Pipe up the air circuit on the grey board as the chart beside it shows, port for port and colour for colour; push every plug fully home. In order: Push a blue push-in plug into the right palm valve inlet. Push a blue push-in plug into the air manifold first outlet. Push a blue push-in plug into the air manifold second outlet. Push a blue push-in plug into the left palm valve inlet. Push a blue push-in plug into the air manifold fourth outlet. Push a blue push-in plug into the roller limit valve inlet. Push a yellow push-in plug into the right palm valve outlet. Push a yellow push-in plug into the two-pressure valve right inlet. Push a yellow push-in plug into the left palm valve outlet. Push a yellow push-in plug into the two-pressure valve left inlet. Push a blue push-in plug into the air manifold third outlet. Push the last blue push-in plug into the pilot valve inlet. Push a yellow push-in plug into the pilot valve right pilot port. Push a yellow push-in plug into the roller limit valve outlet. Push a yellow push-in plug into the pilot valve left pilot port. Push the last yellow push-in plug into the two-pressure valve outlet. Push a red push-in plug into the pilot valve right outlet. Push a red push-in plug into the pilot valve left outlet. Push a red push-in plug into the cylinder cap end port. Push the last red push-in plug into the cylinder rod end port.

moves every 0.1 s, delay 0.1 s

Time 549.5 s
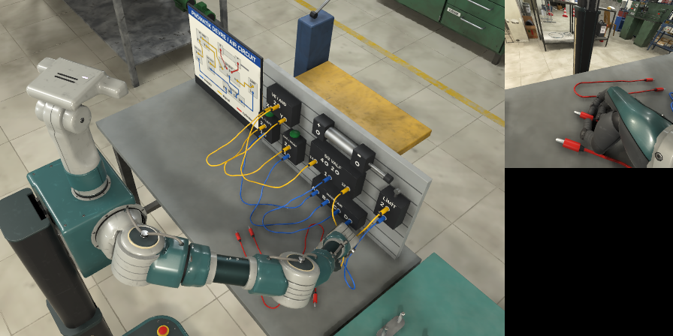C548 R533815420493590457401500517000t519535605i519557606m506544569r490540561l479540555e521731385

R498504499t500512495i502489495m500500497l500500498
R498502499t501517491i503485491m500500497r500501498l500500498
R498496499i503484491m500500497r499501498l500501498
R498488499t501518490i502483490m500501498
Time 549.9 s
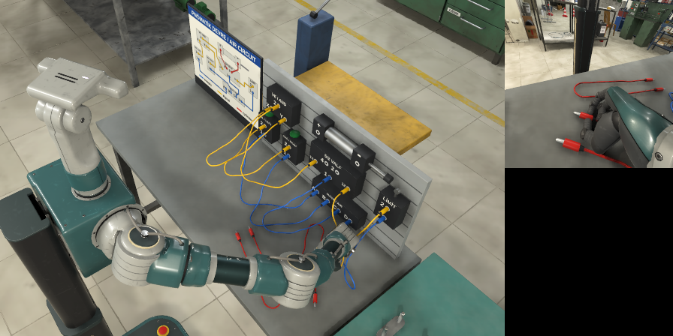C548 R533815420493590457401500517000t519535605i519557606m506544565r491541558l479540553e521731384

R498476500500501500500m500501498r499501498
R498468501500503500500t501514493i503487493m500501498l500501499
R500466504500508500500t500509495i501491495m500501498
R501468507500514500500t500508496r500501499l500501499e503485489
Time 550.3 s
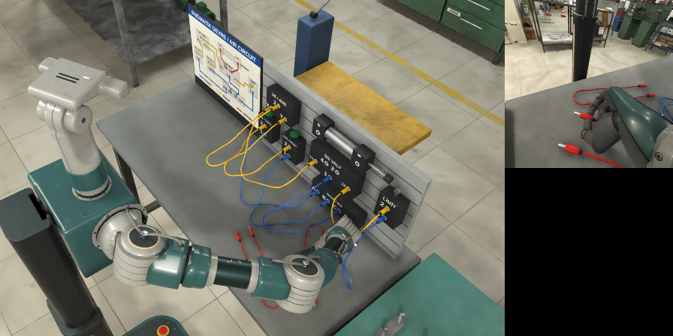C548 R532803420491590458402500522000t518536606i519556607m506545562r490542556l478542551e523725378

R502473510499521499500i502492496r500502499e502487489
R503480513499527499500m500500501e501492487
R503485515500532499500e499496483
R503486516500535499500i501491495e498496479
